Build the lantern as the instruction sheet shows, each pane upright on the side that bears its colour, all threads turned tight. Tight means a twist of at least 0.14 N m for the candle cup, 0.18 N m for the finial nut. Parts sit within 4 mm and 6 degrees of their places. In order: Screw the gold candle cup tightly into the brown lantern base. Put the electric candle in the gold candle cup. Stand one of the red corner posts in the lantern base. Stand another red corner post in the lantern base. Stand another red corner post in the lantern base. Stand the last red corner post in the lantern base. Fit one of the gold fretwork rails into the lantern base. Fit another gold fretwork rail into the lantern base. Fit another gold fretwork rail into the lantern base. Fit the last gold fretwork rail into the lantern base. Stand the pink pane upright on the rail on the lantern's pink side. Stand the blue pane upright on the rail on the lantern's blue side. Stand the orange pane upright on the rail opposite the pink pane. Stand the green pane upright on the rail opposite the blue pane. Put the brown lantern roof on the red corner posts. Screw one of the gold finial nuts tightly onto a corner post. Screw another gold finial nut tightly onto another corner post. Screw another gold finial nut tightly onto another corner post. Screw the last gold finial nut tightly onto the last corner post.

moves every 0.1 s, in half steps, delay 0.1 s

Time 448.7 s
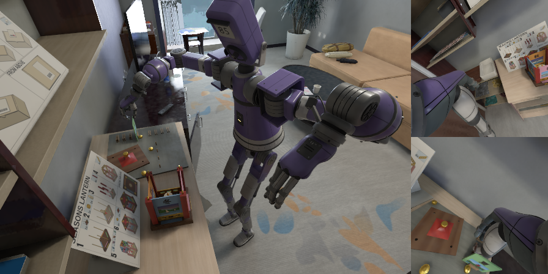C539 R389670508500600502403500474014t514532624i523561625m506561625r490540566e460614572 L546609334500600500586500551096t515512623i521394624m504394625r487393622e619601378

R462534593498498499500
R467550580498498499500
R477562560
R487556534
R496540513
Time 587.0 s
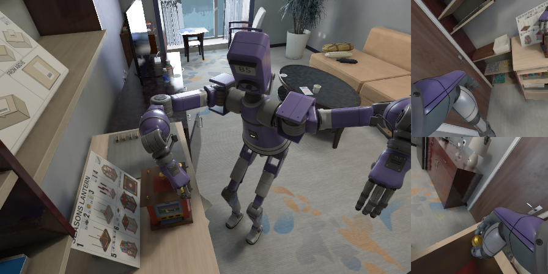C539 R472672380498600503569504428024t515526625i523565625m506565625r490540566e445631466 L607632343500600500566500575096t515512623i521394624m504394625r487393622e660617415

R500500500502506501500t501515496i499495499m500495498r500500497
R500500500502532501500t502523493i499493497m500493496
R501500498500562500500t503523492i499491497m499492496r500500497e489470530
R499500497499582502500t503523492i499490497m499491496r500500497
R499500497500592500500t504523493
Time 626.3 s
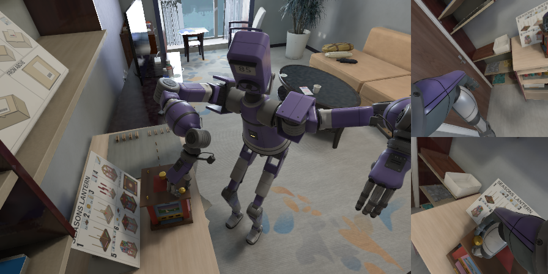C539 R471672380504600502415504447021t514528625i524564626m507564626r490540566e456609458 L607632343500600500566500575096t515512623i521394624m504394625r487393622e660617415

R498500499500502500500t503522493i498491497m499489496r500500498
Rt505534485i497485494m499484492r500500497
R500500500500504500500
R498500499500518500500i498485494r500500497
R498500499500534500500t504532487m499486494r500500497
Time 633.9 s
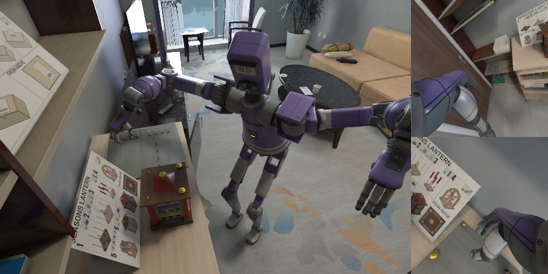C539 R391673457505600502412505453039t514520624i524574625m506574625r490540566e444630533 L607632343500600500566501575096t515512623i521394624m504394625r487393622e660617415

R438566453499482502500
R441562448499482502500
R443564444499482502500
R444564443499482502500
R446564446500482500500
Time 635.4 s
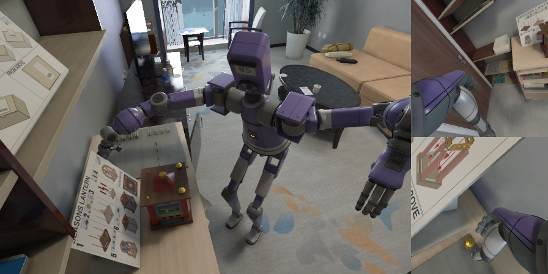C539 R365711436503600503428505431039t514520624i524574625m506574625r490540566e438645494 L607632343500600500566500575096t515512623i521394624m504394625r487393622e660617415

hold
R508502493
R513506488500498500500
R512516490
R506528496e502506492
R504532497
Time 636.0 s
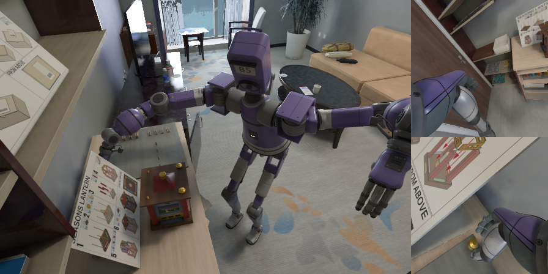C539 R367714434504600503429505430039t514520624i524574625m506574625r490540566e438645494 L607632343500600500566500575096t515512623i521394624m504394625r487393622e660617415

R500526500
R500518500
hold
hold
Rt501504500i500498500m500497500
R500500500t501510500i500493500m500492500
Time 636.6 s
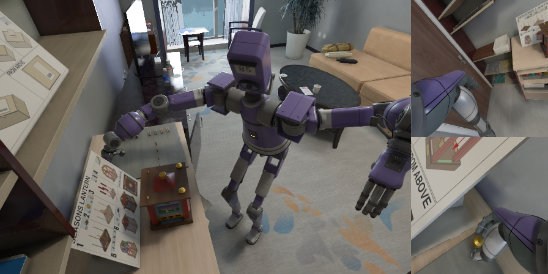C539 R367718434503600503429505430038t515520624i524573625m506573625r490540566e438647493 L607632343500600500566500575096t515512623i521394624m504394625r487393622e660617415

Rt500512500i500489500m500488500
Rt500503500i500499500m500499500
Rt501509497i499496499m500496498r500500498
Rt502517495i499494498m500493497r500500497
Rt502523492i499489497m499488496r500500497
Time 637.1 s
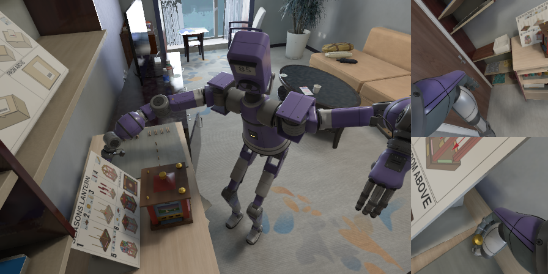C539 R367718434503600503429505430020t516531623i523567625m506565624r490540564e438647493 L607632343500600500566500575096t515512623i521394624m504394625r487393622e660617415

Rt502520494i499489497r500500497
Rr500500497
Ri498489497m500491497r500500497
Rt501519493r500500497
Rr500501497
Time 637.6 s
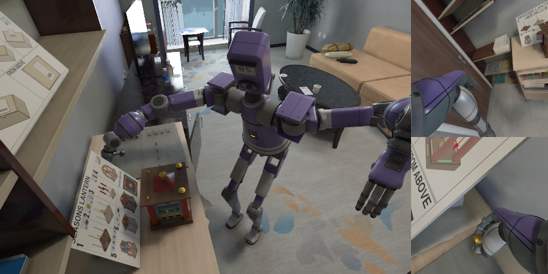C539 R367718434503600503429505430018t516532624i524566625m505564625r490540560e438647493 L607632343500600500566500575096t515512623i521394624m504394625r487393622e660617415

R500498500
R500488500
R500476500t501518493r500501498
R500470500
R500472500
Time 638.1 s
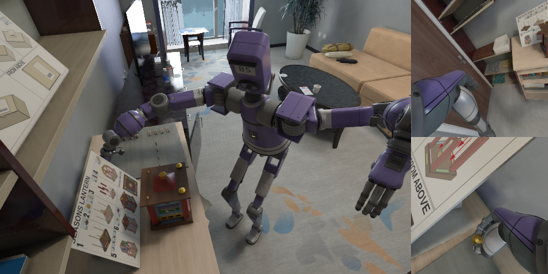C539 R367714434503600503429505430018t515533623i524566625m506564625r490542557e438645494 L607632343500600500566500575096t515512623i521394624m504394625r487393622e660617415

R500482500r499501499
R500494500
hold
hold
R502484501
R504466504500498500500
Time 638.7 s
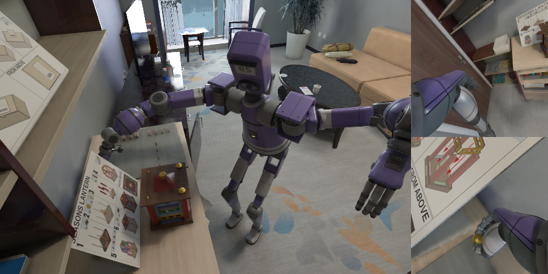C539 R367711434504600503429505430018t515533623i524566625m506564625r489543556e437643495 L607632343500600500566500575096t515512623i521394624m504394625r487393622e660617415

R514442516500494500500
R527432527500490500500
R542426541500486500500e504454585
R553426551500482500500
R559428556499480497500
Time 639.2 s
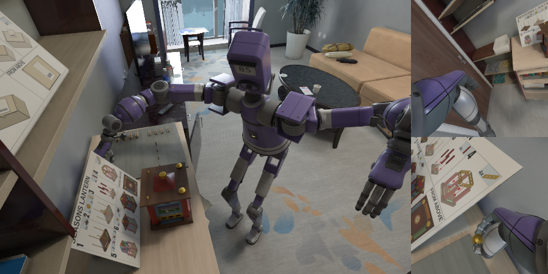C539 R375694442502600504436504423018t515533623i524566625m506564625r489543556e438633514 L607632343500600500566500575096t515512623i521394624m504394625r487393622e660617415

R558426558499480497500
R558426558501478498500
R559426552501478498500
R564424537501474498500
R570424517500470500500
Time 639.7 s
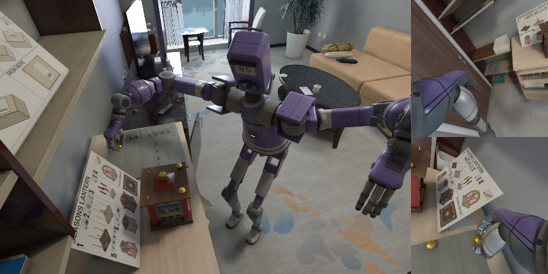C539 R390674456502600504452504412018t515533623i524566625m506564625r489543556e445632534 L607632343500600500566500575096t515512623i521394624m504394625r487393622e660617415

R570434481498466499500
R565448450498464499500
R559462422498462499500e484472456
R551472407498464499500e479468440
R546476404498468499500e479470431
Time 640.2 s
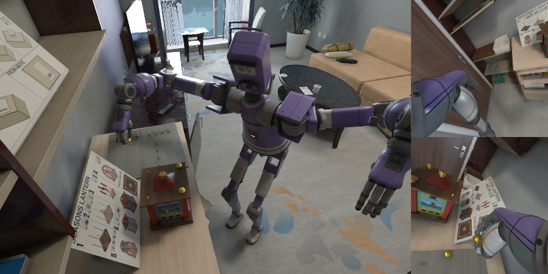C539 R407661442500600502482502402018t515533623i524566625m506564625r489543556e443627529 L607632343500600500566500575096t515512623i521394624m504394625r487393622e660617415

R547480403496468500500e480476428
R544480403496468500500e484480425
R544480403496468500500e487482419
R540482411497472501500e492482422
R540486415497474501500e496488424
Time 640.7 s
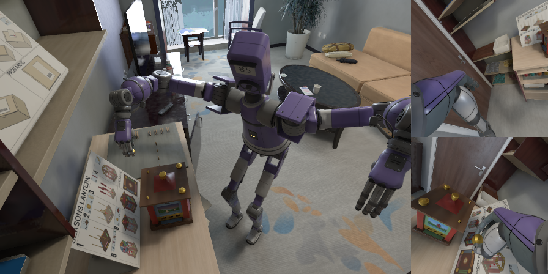C539 R418656417499600500511500401018t515533623i524566625m506564625r489543556e439621508 L607632343500600500566500575096t515512623i521394624m504394625r487393622e660617415

R535492426498480499500t501517494i498488497m500491496e500490433
R531498435498484499500
R529498438498486499500
R527502442500488500500
R529504438500488500500
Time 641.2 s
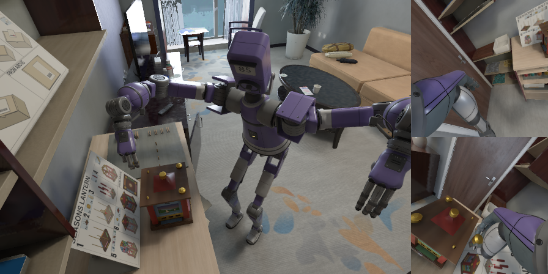C539 R427655399500600499526499404018t515532623i523566625m506564624r489543556e440620491 L607632343500600500566500575096t515512623i521394624m504394625r487393622e660617415

R529504438500488500500
R529502438497488501500e514496440
R529504438499488502500
R528502440500490500500
R528504440500490500500
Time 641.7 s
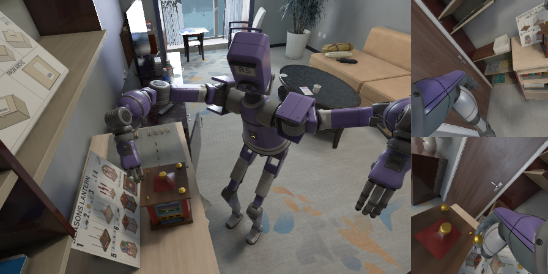C539 R434656383500600499537499407018t515532623i523566625m506564624r489543556e444620474 L607632343500600500566500575096t515512623i521394624m504394625r487393622e660618415

R522512453500490500500
R516520463499492502500
R509526482
R504526493
R500518500498500499500
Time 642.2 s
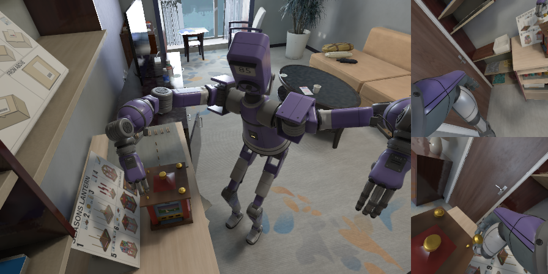C539 R438661375500600499541499409018t515532623i523566625m506564624r489543556e447623465 L607632343500600500566500575096t515512623i521394624m504394625r487393622e660618415

hold
hold
hold
hold
R501510503
R503520504
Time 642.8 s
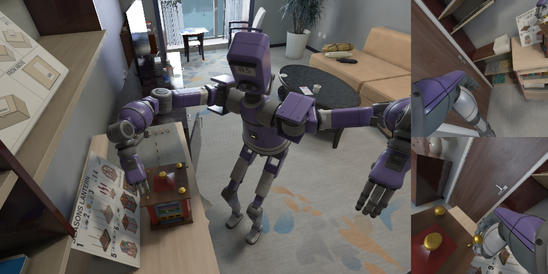C539 R438663375500600498542498409018t515532623i523566625m506564624r489543556e446624466 L607632343500600500566500575096t515512623i521394624m504394625r487393622e660618415

R503524504e496502504
R502522501
R500516500
R499516502
R500504500t500517494i499488496
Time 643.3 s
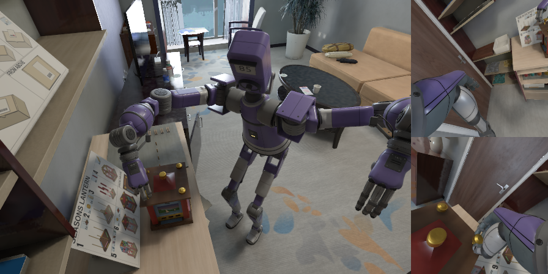C539 R438668375500600498541498409018t515532623i523566625m506564624r489543556e446625467 L607632343500600500566500575096t515512623i521394624m504394625r487393622e660617415

hold
hold
R500500500
hold
hold
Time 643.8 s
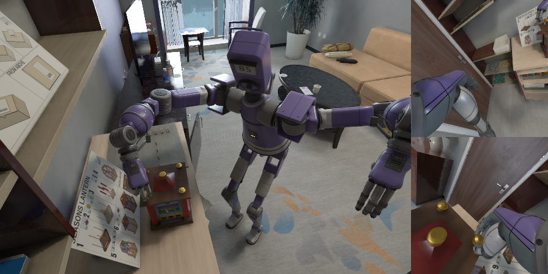C539 R438668375500600498542498409017t513532623i524565625m506564624r489543556e446626467 L607632343500600500566500575096t515512623i521394624m504394625r487393622e660617415

R500504500
R500508500t503518495
R500508500
R500504500
R500502500
R500504500
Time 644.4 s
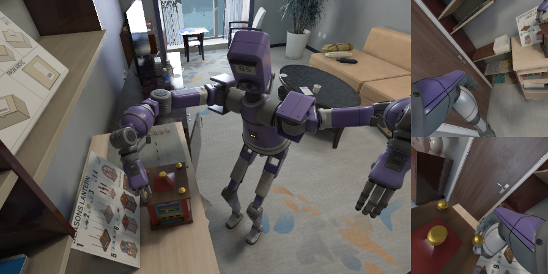C539 R438669375500600498542498409018t514531624i524565625m506563624r489543556e445626467 L607632343500600500566500575096t515512623i521394624m504394625r487393622e660617415

hold
Rt503519493
hold
hold
hold
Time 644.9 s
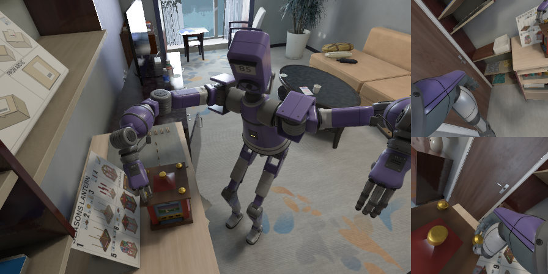C539 R438670375500600498541498409017t514531624i524564625m506563624r489543556e445626468 L607632343500600500566500575096t515512623i521394624m504394625r487393622e660617415

R500492500
R500482500
R500474500
R500472500
R500472500
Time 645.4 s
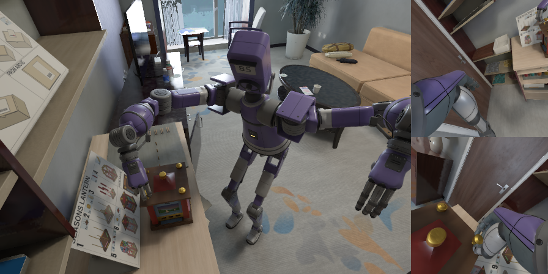C539 R438666375500600498542498409018t514531624i524565625m506563624r489543556e446625467 L607632343500600500566500575096t515512623i521394624m504394625r487393622e660617415

R500476500
R500486500
Rt504519494m501493498
R500500500
hold
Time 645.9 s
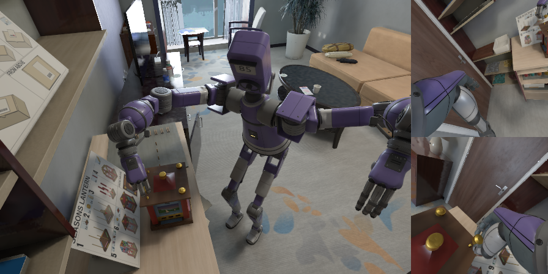C539 R438662375500600498542498409018t514531624i524565625m506564624r489543556e446623467 L607632343500600500566500575096t515512623i521394624m504394625r487393622e660617415

hold
R501512498
R502524496
R499528497
R499524497
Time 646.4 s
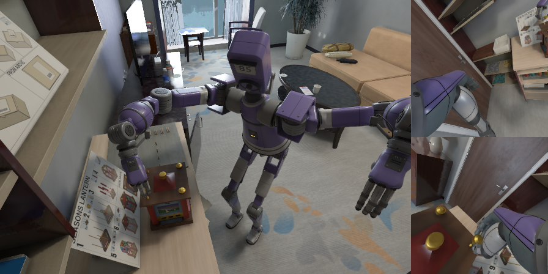C539 R439665375500600498542498409018t515531624i524565625m507564625r489543556e446625467 L607632343500600500566500575096t515512623i521394624m504394625r487393622e660617415

R500518500
R500512500
R500506500
hold
R500500500
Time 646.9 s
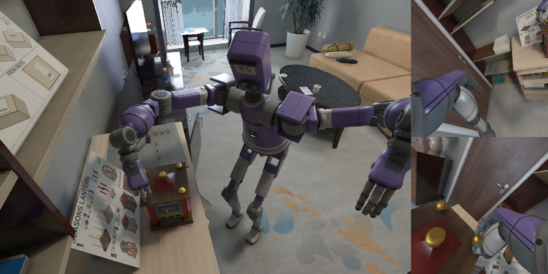C539 R439669375500600498542498409018t515531624i524565625m507564625r489543556e446627467 L607632343500600500566500575096t515512623i521394624m504394625r487393622e660617415

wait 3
R500502500
R500506500
R500508500
hold
R500504500
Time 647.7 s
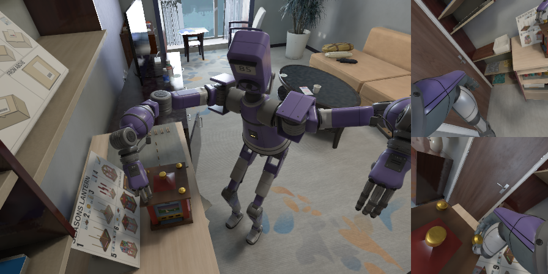C539 R438670375500600498542498409018t515531624i524565625m507564625r489543556e446627467 L607632343500600500566500575096t515512623i521394624m504394625r487393622e660617415

hold
hold
Rt504520493
hold
hold
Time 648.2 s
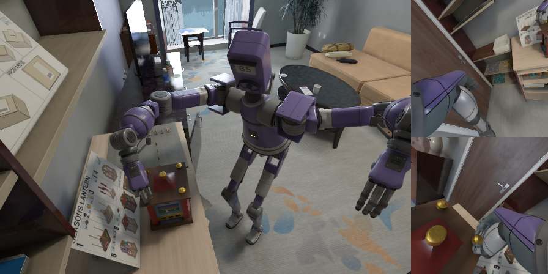C539 R438670375500600498542498409018t516531624i524565625m507563625r489543556e446628467 L607632343500600500566500575096t515512623i521394624m504394625r487393622e660617415

hold
R500502500
R500506500
R500506500
R500504500
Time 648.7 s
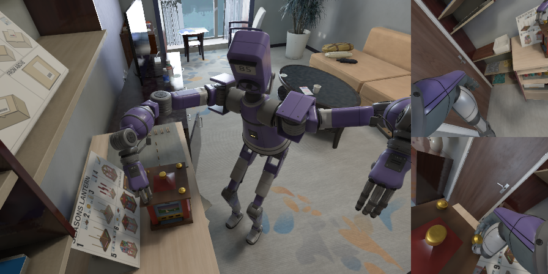C539 R438671375500600498541498409018t516531624i524565625m507563625r489543556e445628467 L607632343500600500566500575096t515512623i521394624m504394625r487393622e660617415

hold
hold
hold
hold
R502500501500532500500e491476522
R504500502502564501500
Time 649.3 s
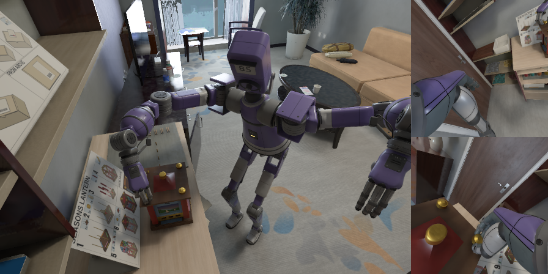C539 R438671375500600498540499408018t516532624i524565625m507563625r489543556e445626468 L607632343500600500566500575096t515512623i521394624m504394625r487393622e660617415

R504500502500580500500e500432536
R504500500498584499500t502518494m499492496
R504500500498586499500
R504500500500586500500
R503500499502586501500e532460467
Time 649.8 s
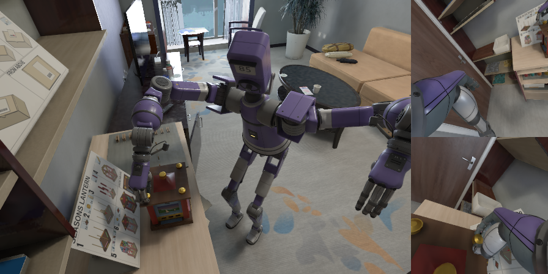C539 R439671375499600499468499405018t515532624i524565625m506564625r489543556e448609472 L607632343500600500566500575096t515512623i521394624m504394625r487393622e660617415

R504500497502596501500
R504500497500606500500
R503500495499612502500t505518494m500491497
R503498495501614503500e555524409
R503498495502612501500e552552405
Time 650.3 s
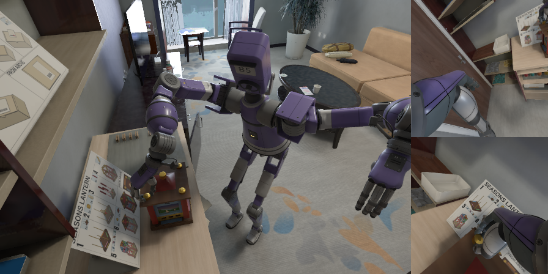C539 R439671375499600500405499467018t515532624i524565625m506564624r489543556e460607454 L607632343500600500566500575096t515512623i521394624m504394625r487393622e660617415

R501500494502608501500
R503500495502592501500
R503498495502568501500
R501498494500552500500e563562442 Le500502500
R502500496500540500500
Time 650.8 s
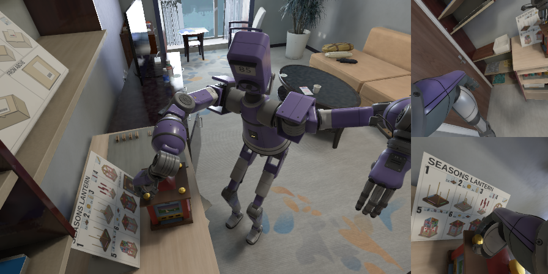C539 R439671374500600501410499544018t514531624i524565625m506564625r489543556e475621435 L607632343500600499566500575096t515512623i521394624m504394625r487393622e660618415

hold
hold
hold
Rt505515496i498492498m500493497
R501502498500496500500t502505499i499497499m500498499
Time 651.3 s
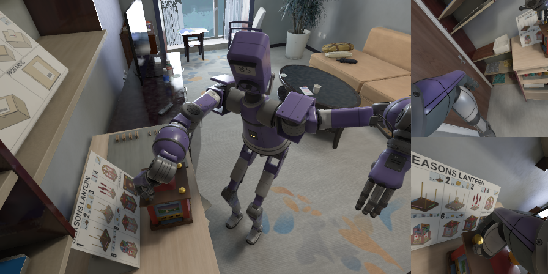C539 R439671374500600501417499556018t514532624i524565625m506564625r489543556e479625432 L607632343500600499566500575096t515512623i521394624m504394625r487393622e660618415

R501502498501480498500t500499500i500501500m500501500e462494523
R501500498501460498500t500499500m500501500
R500500500499448497500t500498500i500501500m500502500
R499502502499426497500t500498500i500502500m500502500
R499502502500404496500t500497500i500503500m500503500
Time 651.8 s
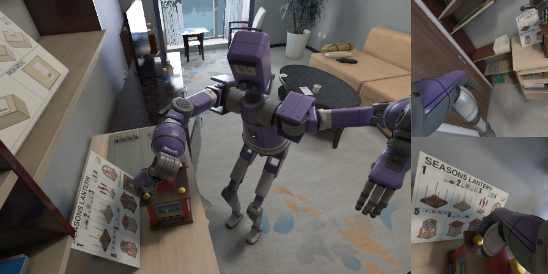C539 R439671374499600501404499529023t514529624i524567625m506567625r489543556e464620444 L607632343500600500566500575096t515512623i521394624m504394625r487393622e660618415

R499500502500392496500t500497500i500502500
R499500502500390496500i500499500m500501500
R499502502500388496500t500498500i500499500r500499502
R500502500500388496500r500499505
R498502499501390498500t501498500i500501500r501497506e465524556
